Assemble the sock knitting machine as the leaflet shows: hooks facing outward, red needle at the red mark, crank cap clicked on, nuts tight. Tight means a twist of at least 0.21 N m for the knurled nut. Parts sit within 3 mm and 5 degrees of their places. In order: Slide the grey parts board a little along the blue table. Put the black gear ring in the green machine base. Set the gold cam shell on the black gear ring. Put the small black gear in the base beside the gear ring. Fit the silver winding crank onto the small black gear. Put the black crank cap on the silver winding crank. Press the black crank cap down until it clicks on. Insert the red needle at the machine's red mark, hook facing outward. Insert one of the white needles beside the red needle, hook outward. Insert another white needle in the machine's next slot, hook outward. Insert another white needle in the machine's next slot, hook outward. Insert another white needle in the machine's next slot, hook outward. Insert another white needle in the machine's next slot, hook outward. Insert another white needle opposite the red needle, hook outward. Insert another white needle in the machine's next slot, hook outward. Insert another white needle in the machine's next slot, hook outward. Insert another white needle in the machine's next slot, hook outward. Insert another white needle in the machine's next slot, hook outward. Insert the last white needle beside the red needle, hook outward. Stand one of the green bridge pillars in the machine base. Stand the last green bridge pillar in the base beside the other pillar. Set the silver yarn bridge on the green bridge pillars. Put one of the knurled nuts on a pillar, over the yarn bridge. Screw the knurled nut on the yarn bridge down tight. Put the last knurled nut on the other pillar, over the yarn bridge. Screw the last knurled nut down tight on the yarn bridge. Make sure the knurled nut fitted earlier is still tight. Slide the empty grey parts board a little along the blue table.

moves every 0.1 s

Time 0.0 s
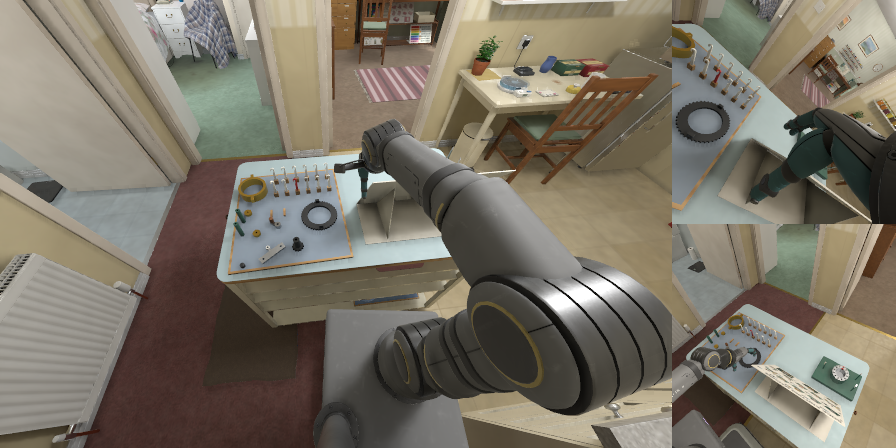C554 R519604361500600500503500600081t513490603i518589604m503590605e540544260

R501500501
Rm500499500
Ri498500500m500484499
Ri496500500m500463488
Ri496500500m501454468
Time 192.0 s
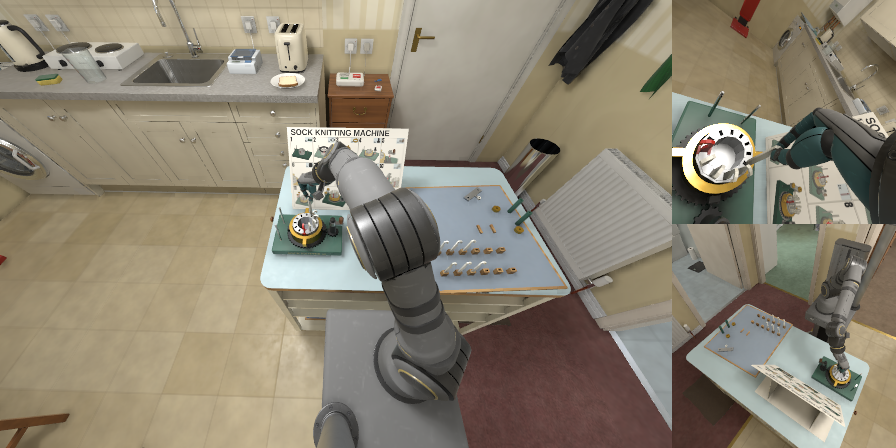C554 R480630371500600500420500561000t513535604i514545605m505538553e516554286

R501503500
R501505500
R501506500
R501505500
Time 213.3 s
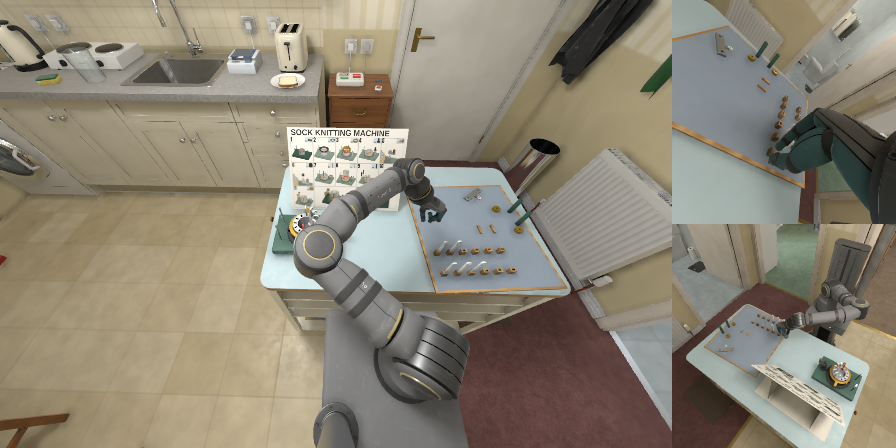C554 R575640354501600501595500469001t513529605i513549605m506536562e492594302

R566503451499564500500e550515550
R565503449499563500500e560511548
R565503448500562500500e567509543
R561504449500559500500e572505536
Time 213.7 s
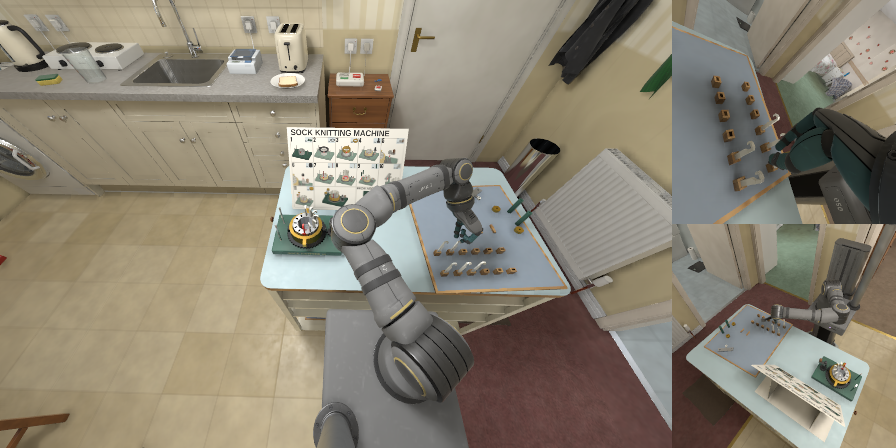C554 R596641338501600500551500414001t513529605i513549605m506536562e509598318

R557505452500555500500e574504528
R544509462500543501500e563506519
R530514474500529500500
R516513486500516500500
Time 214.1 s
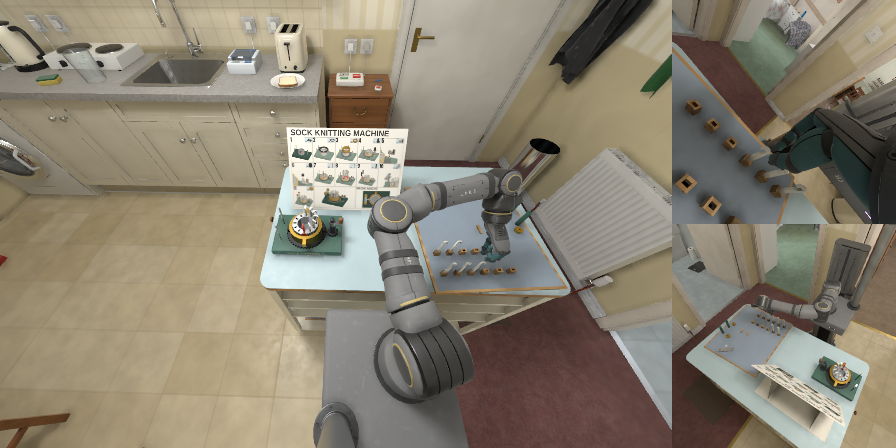C554 R610645326500600500507500400001t513529605i513549605m506536562e530600326

hold
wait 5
R500500500
hold
hold
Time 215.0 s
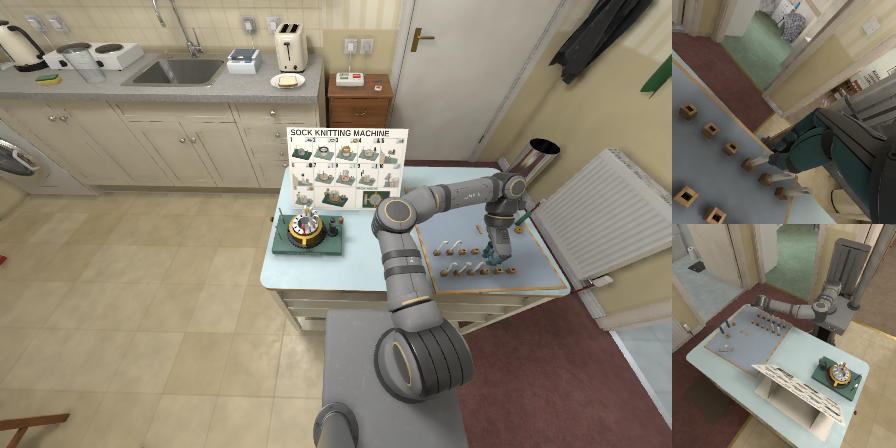C554 R611646325500600500503500400001t513529605i513549605m506536562e533601326

R499505499500499500500t500498500i500502500
R500510499
R500514499
R500514500
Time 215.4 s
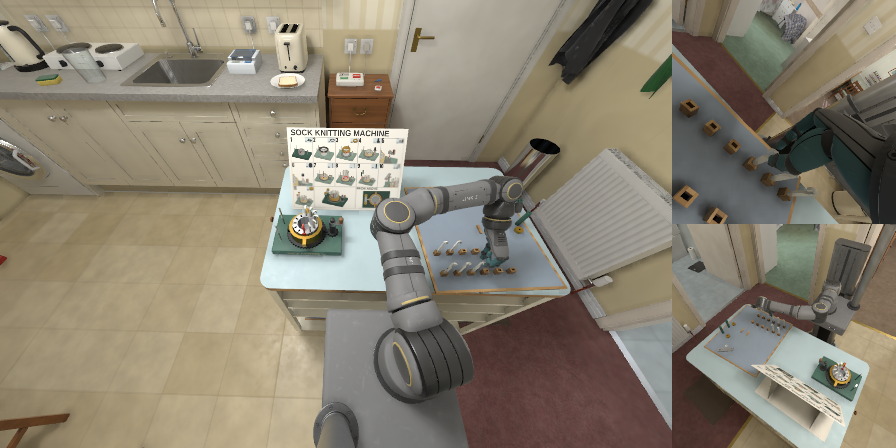C554 R610649325500600500504500400003t512528605i513551605m505536562e532602326

R500510500
hold
hold
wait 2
Rt500507500i500495500
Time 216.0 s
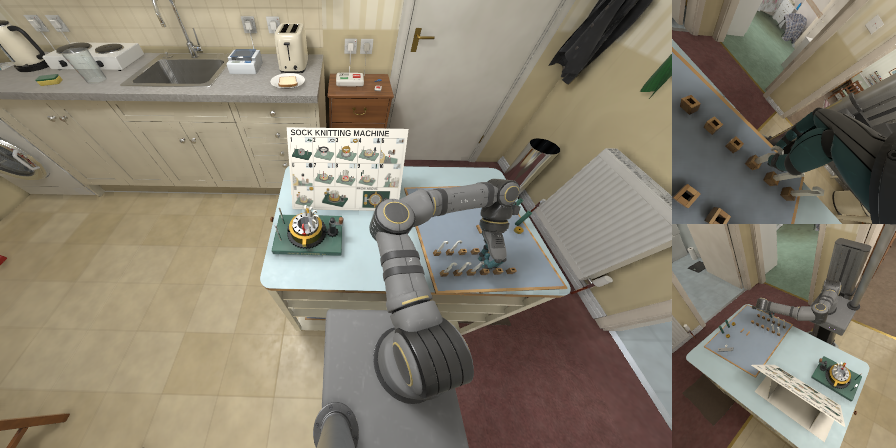C554 R610651325500600500504500400004t512527605i513551605m505536562e532603326

hold
Rt500507500i500494500
Rt500505499i501494499
R500495500i501496499
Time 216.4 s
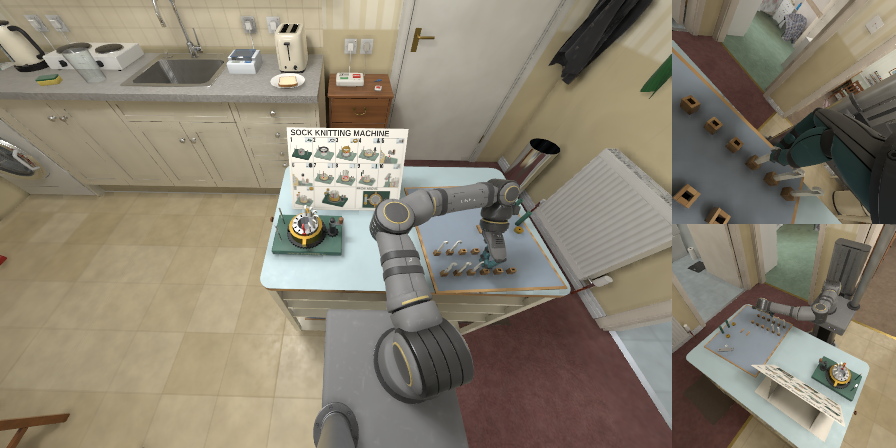C554 R610651325500600500504500400000t512533605i513546606m505536562e532603326

R500487500t501508497i501493497m500500498
R500476500t501510496i501492496m500500497
R500467500i501491497
R498457501500499500500t501509497m500500497e499483497
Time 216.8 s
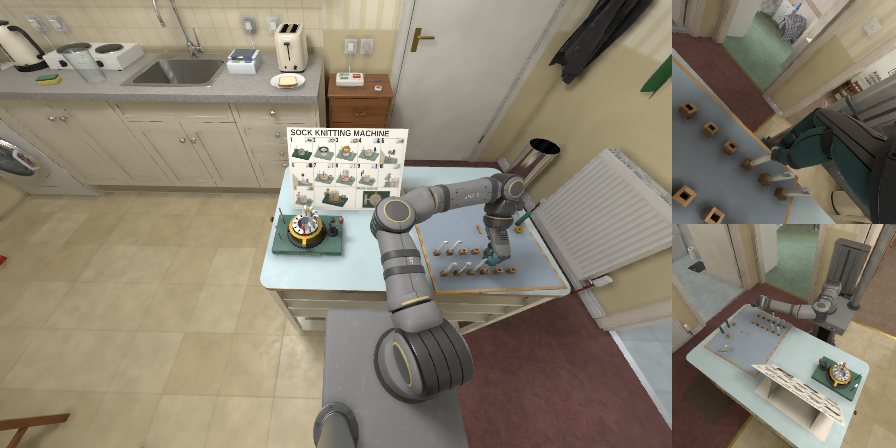C554 R610645325500600500504500400000t512535604i514546605m506536559e532600326

R493446502500497500500e494480495
R483447506500493500500m500500497e484480493
R471458510500488500500e472484491
R455473515500482500500e453489485
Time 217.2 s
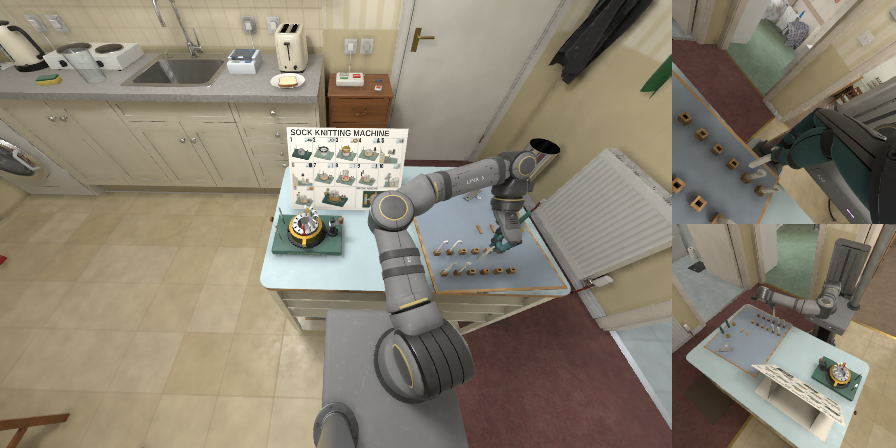C554 R606629326500600500510500401000t512535604i514545606m506536556e528594324

R440483520500476500500m500500498e439495478
R428489523500472500500e431498469
R422491525499470501500e432500462
R420492525499469501500t502509497m500501498e437501456
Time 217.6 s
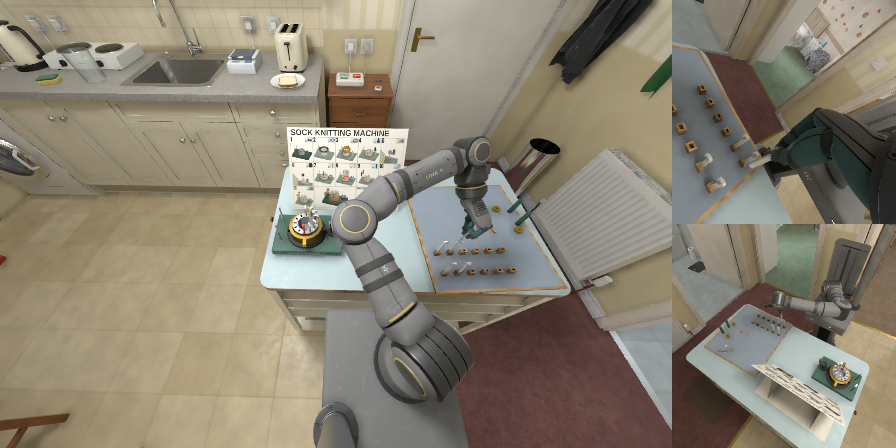C554 R585624334501600501538500408000t512535604i514545606m506536554e507593315

R420491525499468501500e445501454
R420491525500468501500e453502453
R420491526500468501500
R420492526500469501500
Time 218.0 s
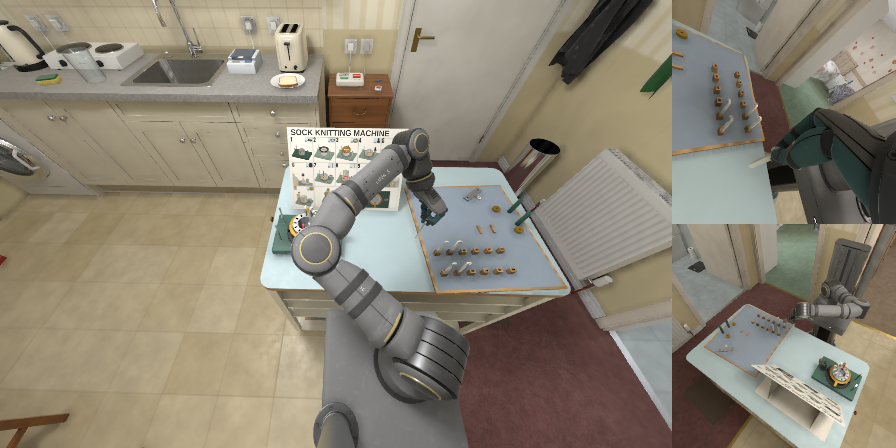C554 R559621342500600500569500427000t512535605i514545606m506537553e490593300

R420492526500468500500
R420492526500468500500
R420491526500468501500e486499471
R420491526500469501500e490500478
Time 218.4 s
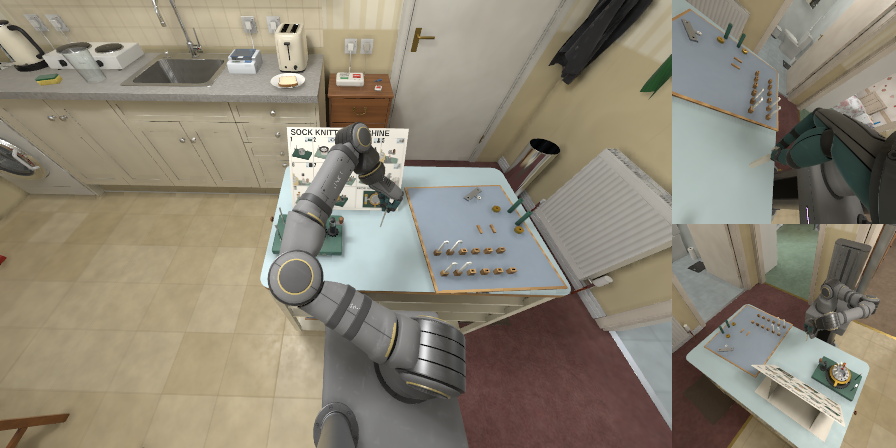C554 R532619351501600500590499456000t512535605i514545606m506537553e483593288

R420491526500469501500
R420492526500468501500
R420492526500468501500
R420491527500468501500
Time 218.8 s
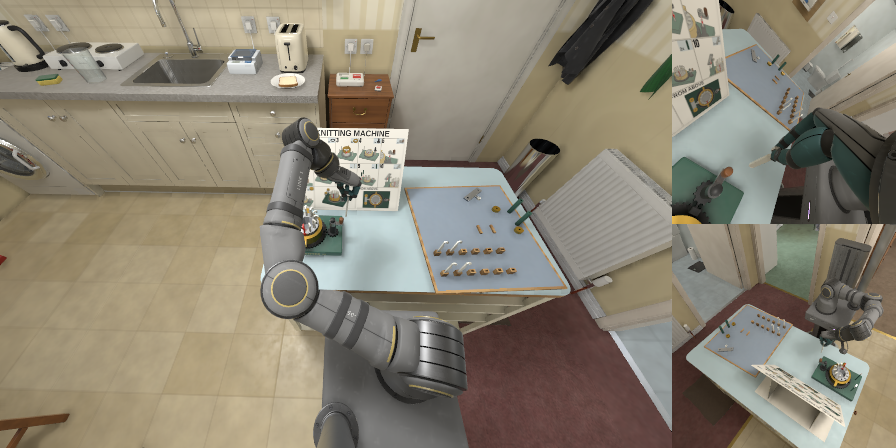C554 R506616359501600500600499491000t512535605i514545606m506537553e482592284

R421491527500468501500
R426493525500470501500e510497520
R435497522500474501500
R450509517500479501500
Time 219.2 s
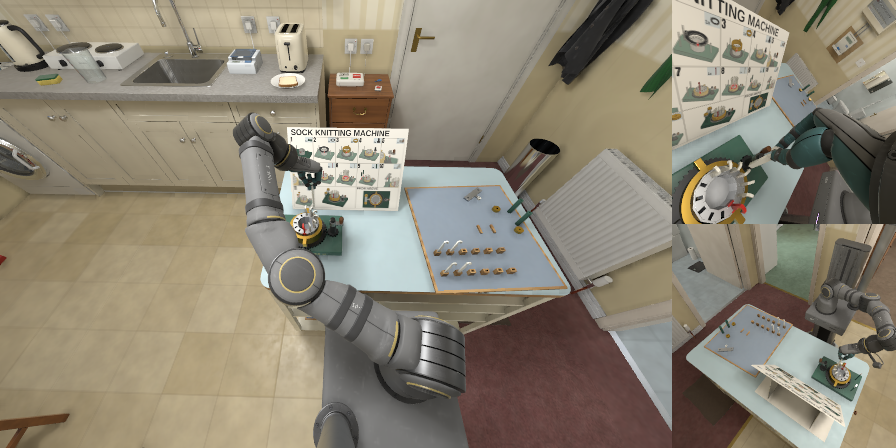C554 R481614367501600500597499525000t512535605i514545606m506537553e484591289

R465528513500485502500
R478542509500491502500
R489548506500495501500
R496539503
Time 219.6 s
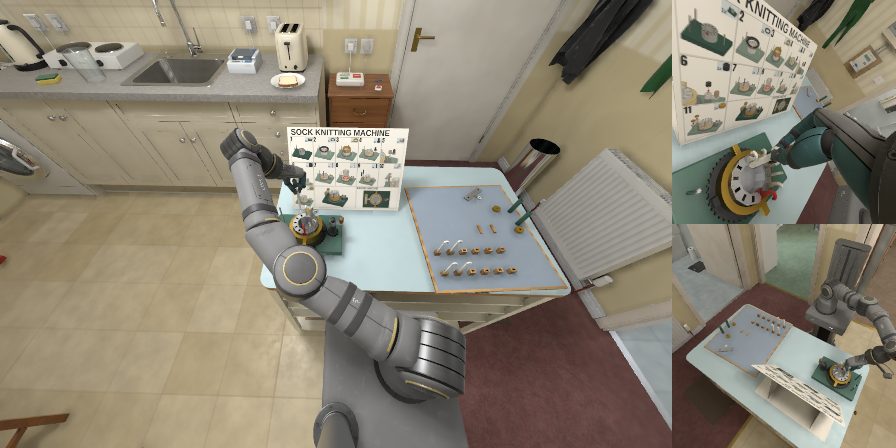C554 R471624371500600499593500538000t512535605i514545606m506537553e484595291

hold
R501510500
hold
hold
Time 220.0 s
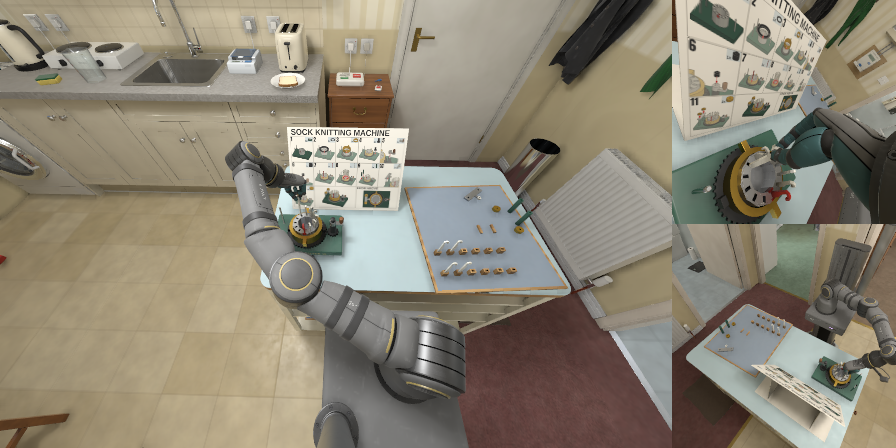C554 R471630371500600500592500538000t512535605i514545606m506537553e483597290

hold
R502500502
R502501503500501500500
R502502503
hold
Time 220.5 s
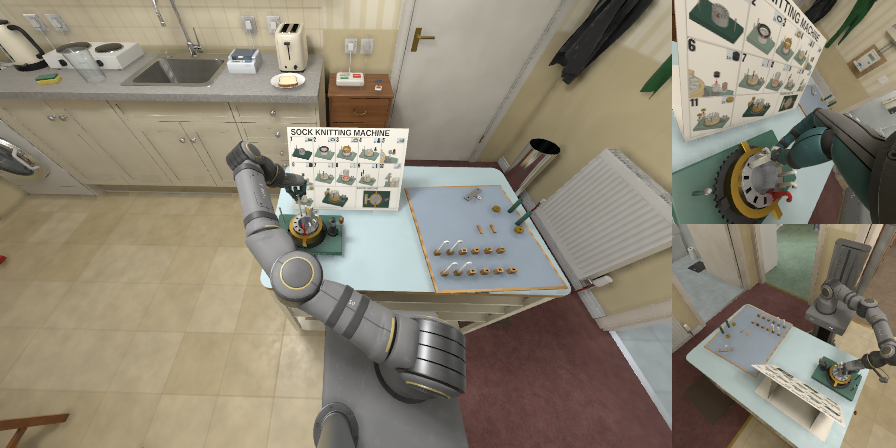C554 R471631371500600500593500538000t512535605i514545606m506537553e483597290

R501502500
R501502500
R501503500
R501504500
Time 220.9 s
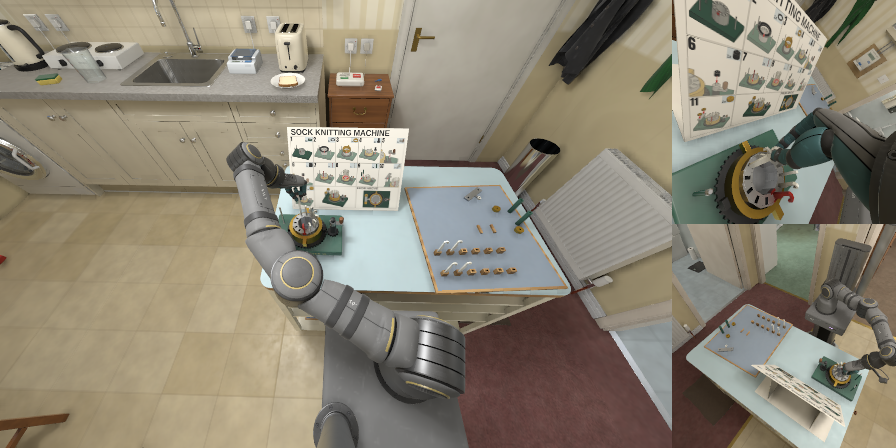C554 R471632372500600500593500538000t512535605i514545606m506537553e483598290

R501504500
R501504500
hold
hold
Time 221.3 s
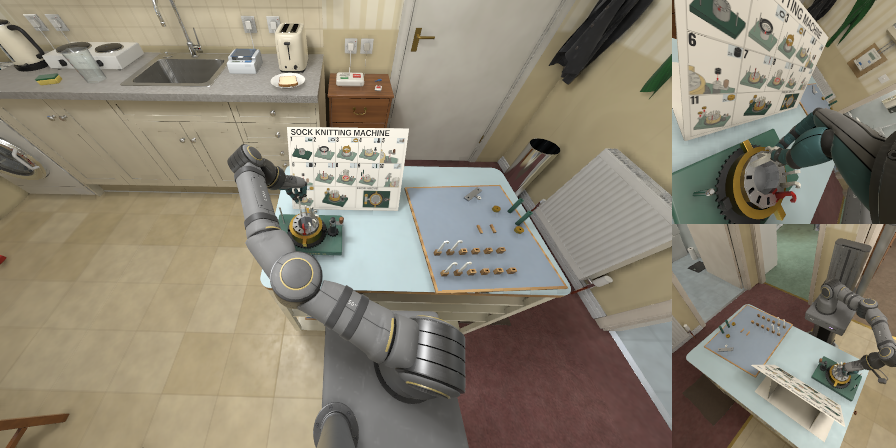C554 R471633371500600500593500538000t512535605i514545606m506537553e483598290

hold
R501500500
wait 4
R502500500
hold
hold
hold
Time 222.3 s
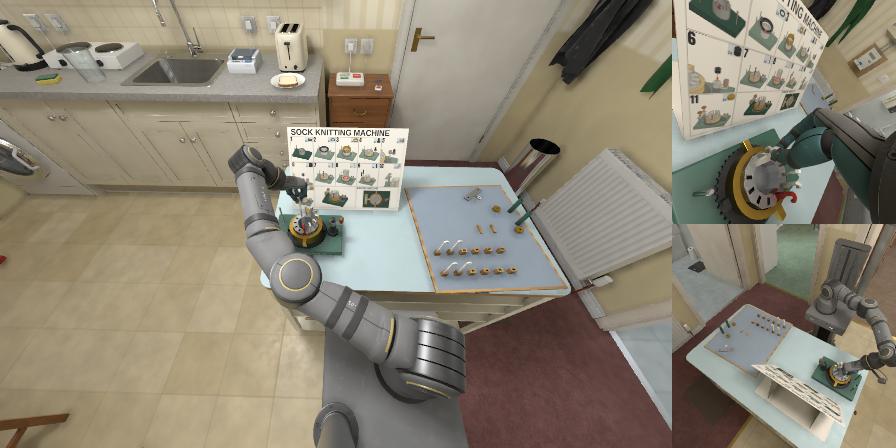C554 R471633371500600500593500538000t512535605i514545606m506537553e483598290

R500510499501500499500
R499521498503500498500e494516490
R499527497503500497500
R500525498503500498500
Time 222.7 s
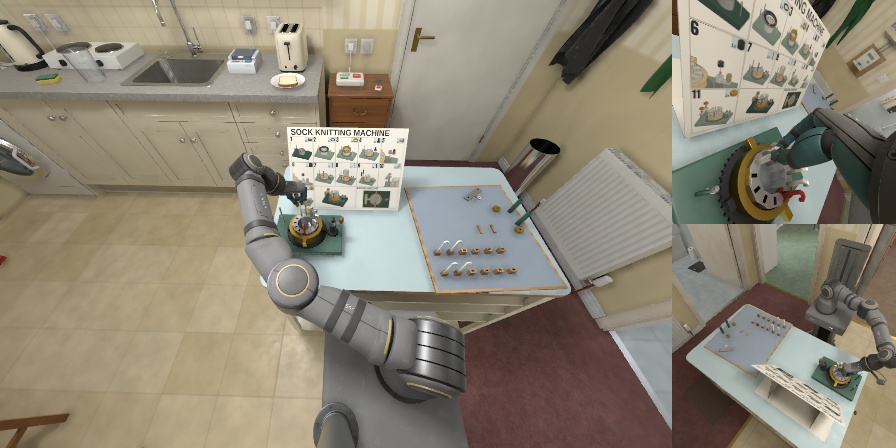C554 R471638371502600502593497538000t512535605i514545606m506537553e481602288

R500516499502500499500
hold
hold
hold
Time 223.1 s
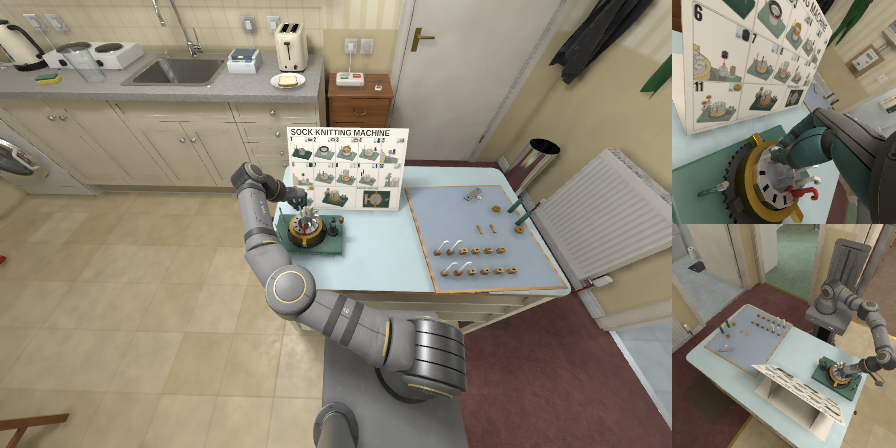C554 R470643371503600504593496538000t512535605i514545606m506537553e480604286

Rt503508497
hold
Rt501504499i501495499
Rt499500500i500501500
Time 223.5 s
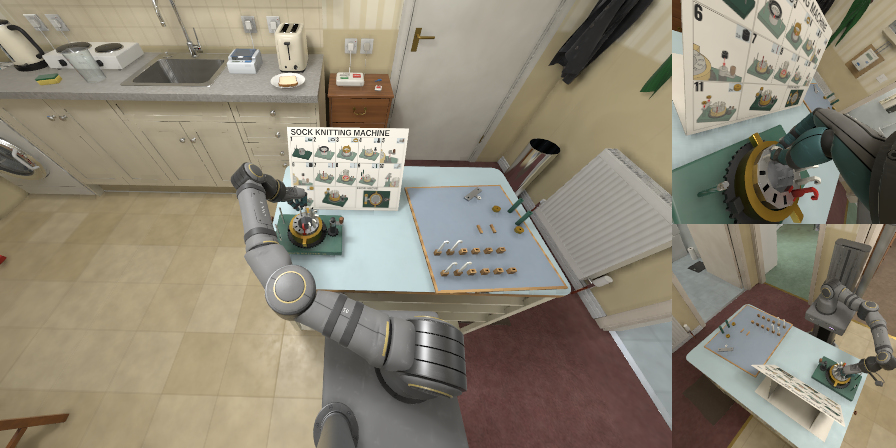C554 R470643371503600504593496538000t513534605i514545606m506537553e480604286

Rt499499500
Rt500499500i500502500
Rt500498500i499502500
Rt500497500i499503500
